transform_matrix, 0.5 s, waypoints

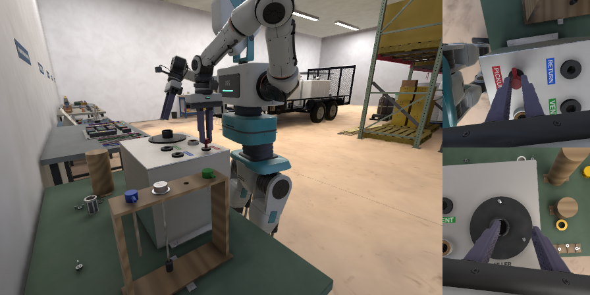R 409 -148 391, 36 9 -93, 1 -100 -9, 62. L 314 143 336, 0 0 -100, 98 19 -1, 20. Base. Camera 576 847 522, -40 -87 -28, -91 42 -2
right matrix: 0.933 0.012 0.361 0.409 -0.022 -0.996 0.090 -0.148 0.360 -0.092 -0.928 0.391; gripper: 0.062
left matrix: -0.190 0.982 -0.005 0.314 0.982 0.190 -0.004 0.143 -0.003 -0.005 -1.000 0.336; gripper: 0.020
base: 0.000 0.000 0.000

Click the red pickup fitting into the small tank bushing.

right matrix: 0.932 0.012 0.361 0.409 -0.022 -0.996 0.091 -0.148 0.361 -0.092 -0.928 0.391
left matrix: -0.190 0.982 -0.003 0.314 0.982 0.190 -0.006 0.143 -0.005 -0.004 -1.000 0.320; gripper: 0.000
